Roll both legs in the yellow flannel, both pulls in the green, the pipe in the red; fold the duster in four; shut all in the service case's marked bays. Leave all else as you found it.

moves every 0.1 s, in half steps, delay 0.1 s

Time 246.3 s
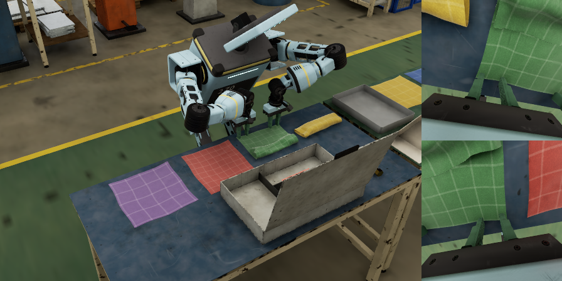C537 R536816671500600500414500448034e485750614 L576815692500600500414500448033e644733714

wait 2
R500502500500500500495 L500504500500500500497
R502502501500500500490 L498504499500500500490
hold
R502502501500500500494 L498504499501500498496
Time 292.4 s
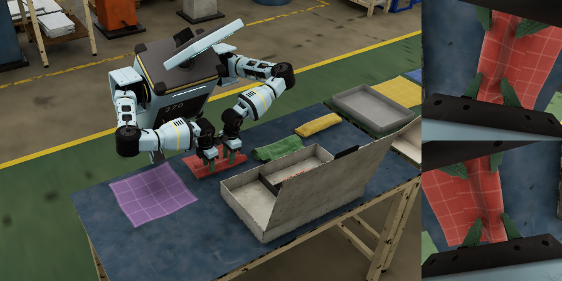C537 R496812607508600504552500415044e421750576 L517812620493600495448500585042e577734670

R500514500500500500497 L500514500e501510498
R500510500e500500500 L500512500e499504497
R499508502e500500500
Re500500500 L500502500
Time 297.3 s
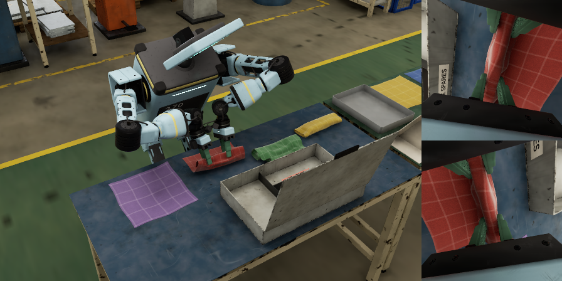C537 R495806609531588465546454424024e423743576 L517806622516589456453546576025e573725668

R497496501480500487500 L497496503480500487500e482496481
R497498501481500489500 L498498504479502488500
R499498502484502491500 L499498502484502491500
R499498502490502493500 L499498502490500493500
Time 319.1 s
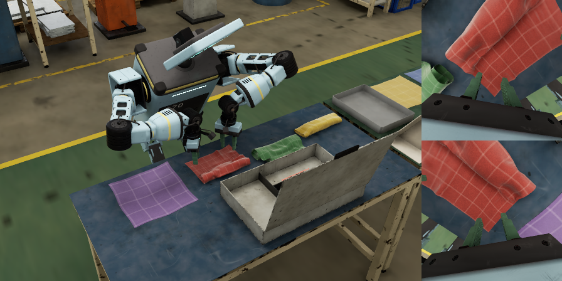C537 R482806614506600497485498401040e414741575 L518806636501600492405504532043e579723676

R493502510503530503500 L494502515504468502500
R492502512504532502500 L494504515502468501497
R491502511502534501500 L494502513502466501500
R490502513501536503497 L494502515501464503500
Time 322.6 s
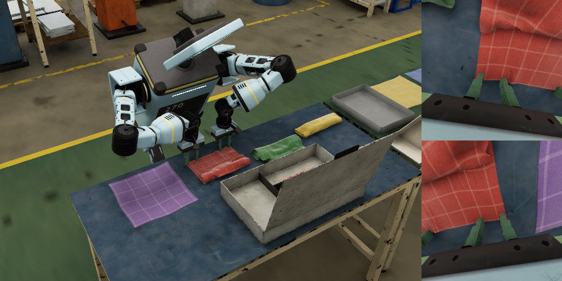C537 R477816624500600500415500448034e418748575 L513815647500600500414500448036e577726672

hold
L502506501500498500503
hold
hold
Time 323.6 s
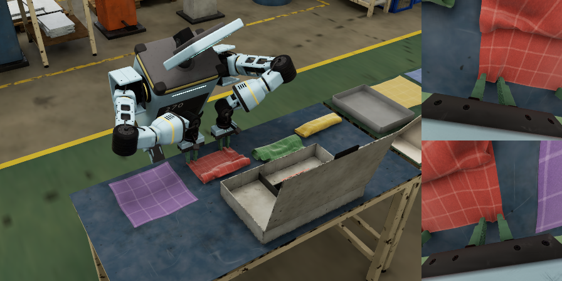C537 R477816624500600500415500448025e418748576 L513815647500600500415500448026e577726672

hold
R502502501500500500495 L500506500500500500496
R502502501 L498506499
R504502502500500500496 L498506499503500499495
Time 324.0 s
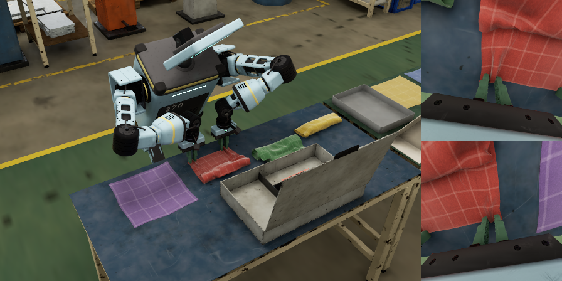C537 R477816624500600500415500448014e419748576 L513815647500600499415499448015e577726672

hold
R502502501500500500497 L500506500500500500497
R502502501 L498506499
R502502501502500501495
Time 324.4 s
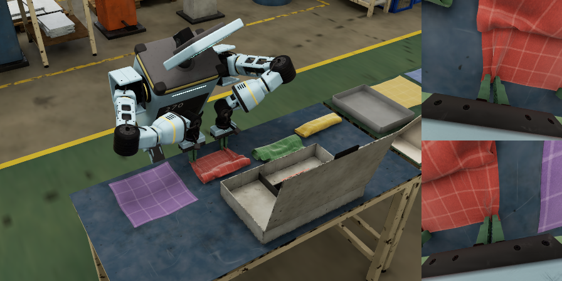C537 R478816625500600500415500448005e420748576 L512815647500600499415500448009e577726671

hold
R500502500 L500506500
hold
hold
L500506500
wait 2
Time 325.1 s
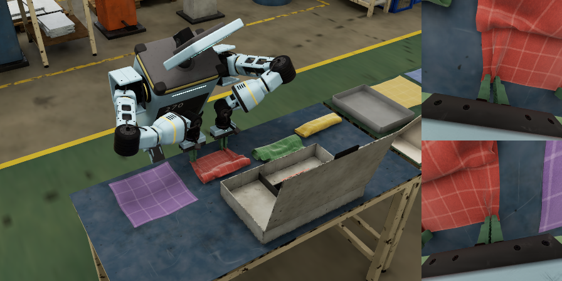C537 R478816625500600500415500448002e420748576 L512815647500600500415500448009e576726671

L500504500
L498502499
L498500499
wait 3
R501494498 L501492498502500501500
R502484496 L502482496
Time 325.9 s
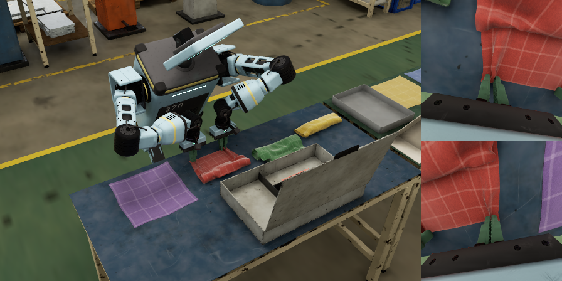C537 R478815625500600500415500448002e420748576 L512815647500600500415500448009e576726671

R505470493504500502500 L505472493504500502500
R505462493505500504500 L506464492505500502500
R507456490505500504500 L507458490505500502500
R508456488505500502500 L508458488505500502500
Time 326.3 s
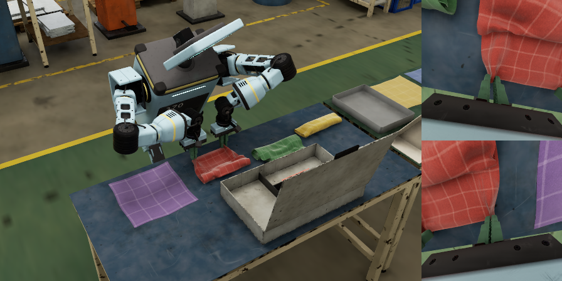C537 R479810624499600502415500448002e419745576 L513809645499600503415500448009e577724673

R508458486505500502500 L508458486505500504500
R510460483505500504500e497476501 L510460483505500504500
R514460478505500504500e497474501 L514460478507500503500
R517460472507500503500 L517460472507500503500
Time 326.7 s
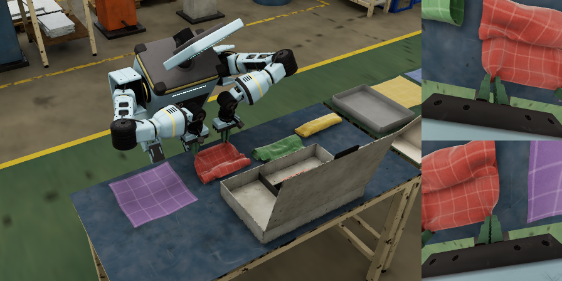C537 R481800621496600506415500448002e418740576 L515800642496600506415500448009e579721677

R517464471507500505500 L517464471507500503500
R518468469507500505500 L518468469507500503500
R522474466507500505500 L520472465507500503500e495496496
R523476462507500503500 L522476460507500505500e494498493
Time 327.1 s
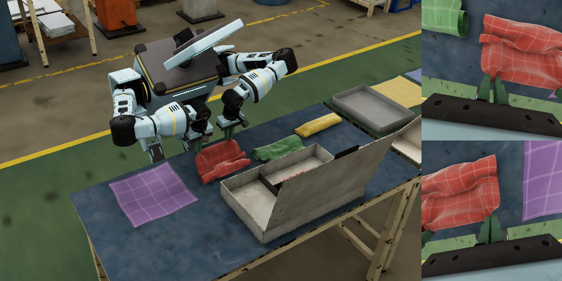C537 R485792614493599512415500448002e418737576 L519792636493599512415500448009e579720678

R525480459507500503500 L526480457507500505500
R525482459507500505500 L525482459507500503500
R521488468505500504500 L520486465507500503500
R514492478504500502500 L513490475
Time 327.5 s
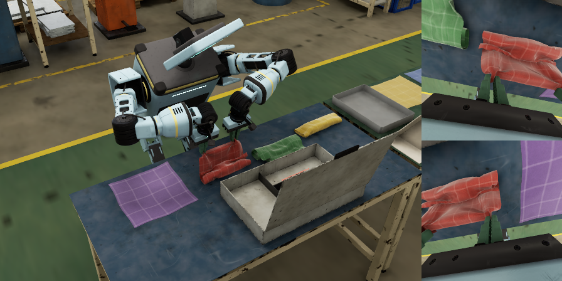C537 R490787606489598517415500448002e421737577 L524787627489598517415500448009e578721676

R508496488 L508496488502500501500
R502498496
hold
hold
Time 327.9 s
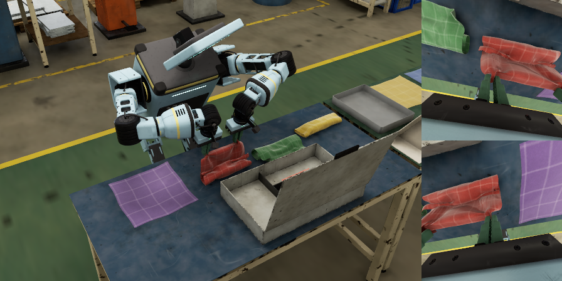C537 R492786603488597519415500447002e423737577 L526786624488597520414500448009e577721674

hold
hold
R507500490504500502500 L506500487502500501500
R514502478505500504500 L513502475504500502500
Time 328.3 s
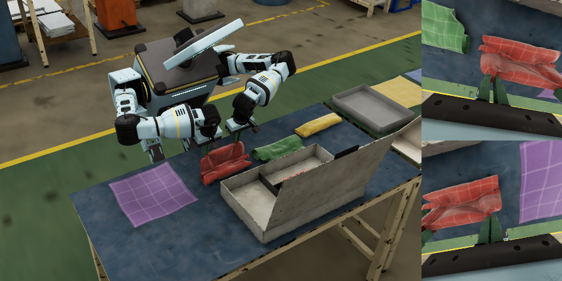C537 R492786602488597520415500447002e423737577 L526786623488597520414500448009e577722674

R519504467505500504500 L522506466505500502500
R524506460505500502500 L527508459507500505500
R524510460504500502500 L523512458505500504500e483514475
R523514464504500502500 L521514461504500502500
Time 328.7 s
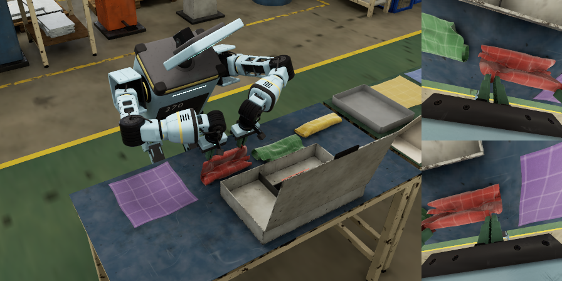C537 R497787595486596524415500448002e427738578 L531787616485596524414500448009e575725670

R519518467e522502505 L519516467
R520520470e522504505 L519520471
R518520473 L516522474
R514524478 L512526477
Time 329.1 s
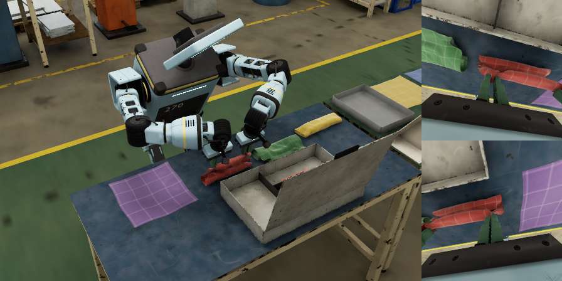C537 R501792587485596525415500448002e433741579 L536792608485596525414500448009e571729665

R511526481498500499500 L511526481498500499500
R510530483496500498500 L510528483496500498500
R508530486495500498500 L509528484495500498500
R507528490 L508528488495500498500
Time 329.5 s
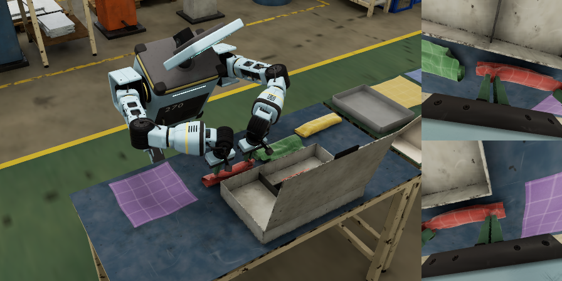C537 R503797584486596523415500448002e435743579 L538797604486596524415500448009e570732663

R506530492495500496500 L506532492495500498500
R505532493495500496500 L502534495495500498500
R502532495493500495500 L502532495495500496500e501506498
R502532496493500495500 L502530496495500496500e500502500
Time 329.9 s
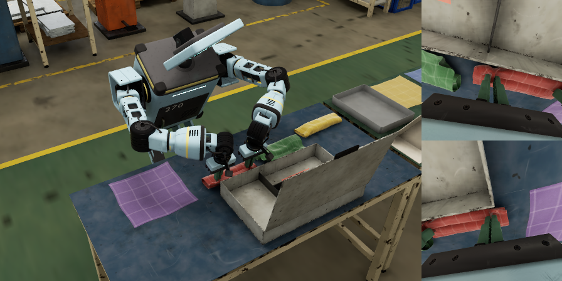C537 R505805582489597519415500448002e434747579 L539805602488597520415500448009e570736662

R500532500495500498500e498504499 L500530500493500497500
R499530502495500498500e498504499 L499530502495500498500
R500524504 L498524504496500498500
R497520503499502497500 L498520505496500498500
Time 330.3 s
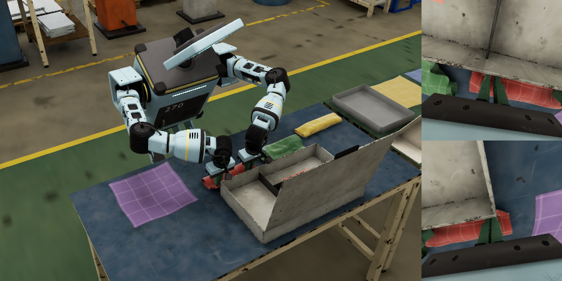C537 R505811582490598515415500447002e433749579 L539811603490598516415500448009e571737663

R497508501 L499510502
hold
hold
hold
R500500500500500500510
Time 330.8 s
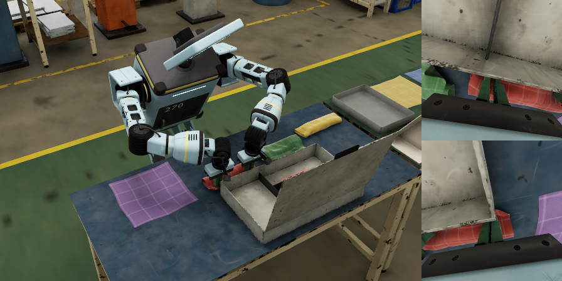C537 R504812582491598515415501448002e433750579 L539813603491598515415500448009e571737663

R500500500500500500506 L502498501
hold
hold
hold
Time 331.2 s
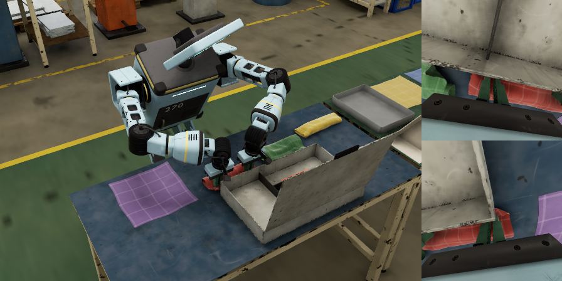C537 R504812582491598515415500448006e433750579 L539812603491598515415500448009e572737663

hold
R499500497500500500514 L500500500500500500511
R497500497 L502500501
R497500497500500500517 L504500502500500500519
R496500498 L504500502
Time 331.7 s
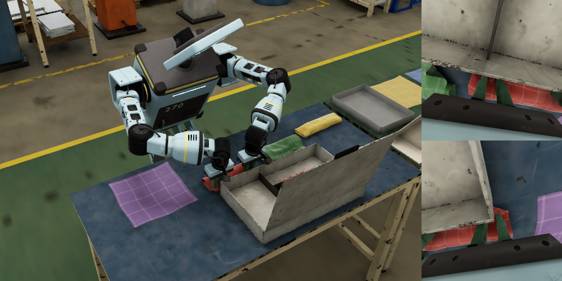C537 R504812582491598515415501448028e432750579 L539812603491598515415500448028e572737663

R498494499 L504496502
R499486497498500499500 L503486499
R501476498 L503476499499500497500
R501470498498500499500 L503470499
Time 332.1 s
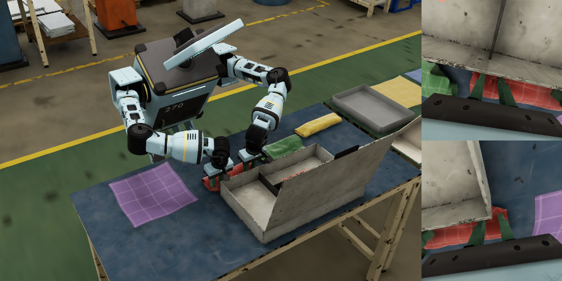C537 R504810581492599515415500448028e431748578 L540809603491599514415500448028e572736664

R498466499496500498503 L501468503496500498504
R492466503496500498500 L499466508496500498500
R486466511495500498503 L495464515496500498500
R481464518495500498500 L494464524495500498500
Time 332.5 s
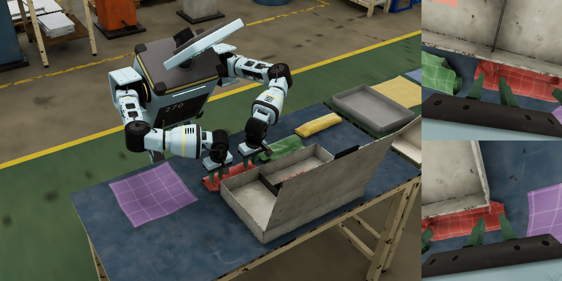C537 R502803582493599512415500448034e430745578 L540803605493599512415500448032e573733666

R477468523495500498500e469474495 L493468532495500496503
R476472524495500496500 L489474535495500496500
R474478528495500496500 L486478536495500498500
R470484533495500498500 L485484539495500498500e514476528
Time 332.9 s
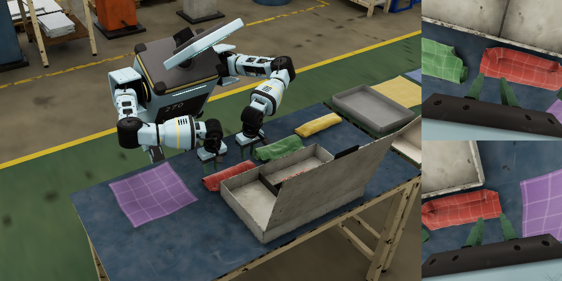C537 R498796587496600508415500448034e424740577 L537796611495600508415500448035e577727671

R466486537495500498500 L483488547495500498500e513474530
R463488543495500498500 L480488555495500496500
R463490545495500498500 L478490554495500496500
R465492544495500496500e472486499 L480492550495500498500
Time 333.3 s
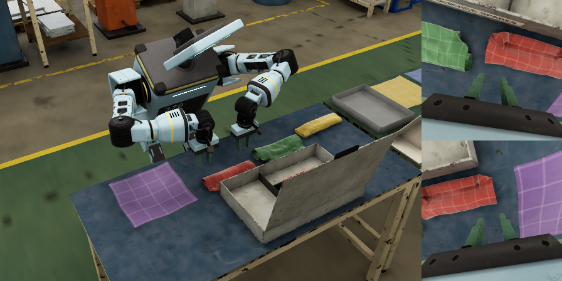C537 R490793595498600503415500448034e417738576 L533794622498600503415500448035e580722678

R471494535497500497500 L481494542495500498500
R480496526498500499500 L486496531
R487498514 L492498518
R496500505 L498500505500500500500
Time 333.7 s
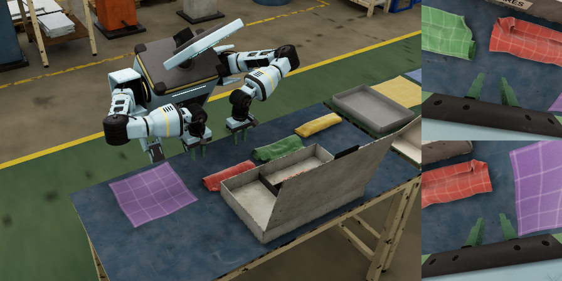C537 R484792603500600500415500448034e412736576 L529792630500600500415500448035e582719683

L500500500
hold
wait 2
B500497500
B499492500
